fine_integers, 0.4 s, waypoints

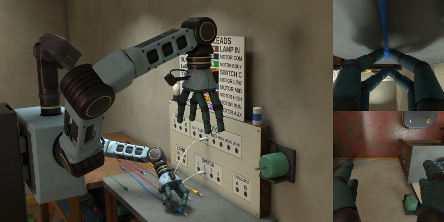R 320 -420 443, 0 0 -100, 0 100 0, 112, tips 19 -66 131, 19 66 131, -19 66 131, -19 -66 131. L 486 -13 27, 3 -77 -64, 100 4 0, 7, tips 18 9 131, 19 -14 131, -19 -5 130, -19 6 130. Base. Camera -236 -1310 691, 45 87 -20, 88 -47 -3
31971,-41950,44334,2,-31398,-25,11170,1858,-6587,13115,1857,6572,13121,-1857,6572,13120,-1857,-6572,13121,48618,-1333,2710,16641,17316,-7796,680,1799,869,13078,1857,-1432,13076,-1857,-535,12998,-1857,582,13003,0,0,0

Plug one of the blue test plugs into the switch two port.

32046,-41963,44320,1,-31394,-40,11170,1858,-6583,13116,1857,6567,13122,-1857,6567,13123,-1857,-6567,13122,48712,-1319,5049,16638,17301,-7778,0,1900,268,12877,1857,-219,12689,-1857,265,12698,-1857,-218,12703,0,7,-1
